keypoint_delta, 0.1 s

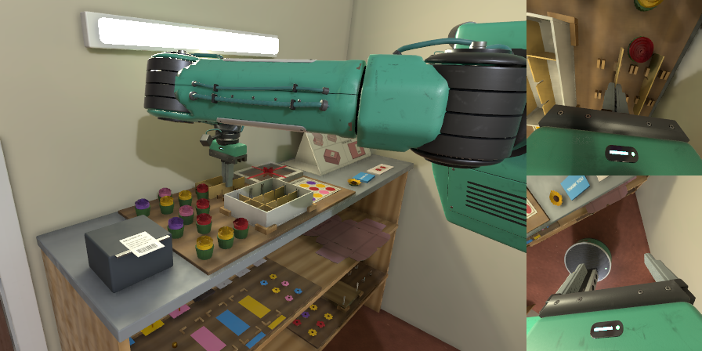R 576 122 1030, 0 100 0, 82 0 57, 110. L -89 347 905, 0 100 0, -74 0 67, 1. Base. Camera 1195, 2 33 94, 100 -4 0

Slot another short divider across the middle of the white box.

R500500500 L504471496504500498497500503 B500500500
